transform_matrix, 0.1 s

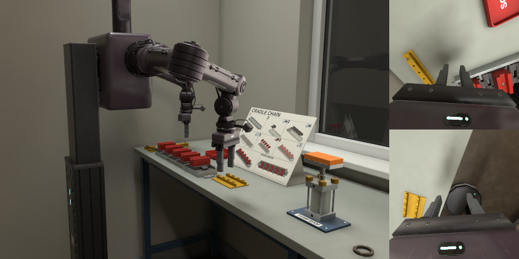R 283 -369 130, 0 0 -100, -90 -43 0, 59. L 514 346 98, -1 0 -100, -50 -86 0, 26. Base. Camera -405 -1378 471, 48 86 -17, 87 -49 0
right matrix: 0.430 -0.903 -0.003 0.283 -0.903 -0.430 -0.002 -0.369 0.000 0.003 -1.000 0.130; gripper: 0.059
left matrix: 0.864 -0.504 -0.005 0.514 -0.504 -0.864 -0.002 0.346 -0.004 0.004 -1.000 0.098; gripper: 0.026
base: 0.000 0.000 0.000

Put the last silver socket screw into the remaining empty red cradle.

right matrix: 0.430 -0.903 -0.002 0.283 -0.903 -0.430 -0.002 -0.369 0.001 0.003 -1.000 0.130
left matrix: 0.932 -0.363 -0.006 0.533 -0.363 -0.932 -0.002 0.389 -0.005 0.004 -1.000 0.097
